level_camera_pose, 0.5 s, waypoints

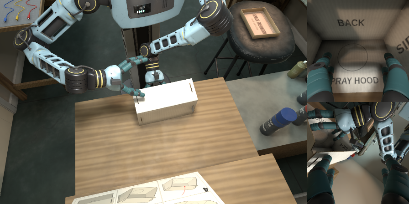R -54 576 419, 87 36 32, 10 -78 61, 112, tips 18 -66 131, 19 66 131, -19 66 131, -19 -66 131. L 12 774 435, 16 64 -75, -98 0 -21, 112, tips 19 66 131, 19 -66 131, -19 -66 131, -19 66 131. Base. Camera 801, -1 88 48, 100 1 0
R487644355587536532510422561112t500500500i500500500m500500500r500500500 L503694359516564425402500479112t500500500i500500500m500500500r500500500 B500500500

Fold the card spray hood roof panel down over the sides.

R486648356587536532510421561112t501500500m500499500r500501500 L503695359516564425402500479112m500506502r500497501
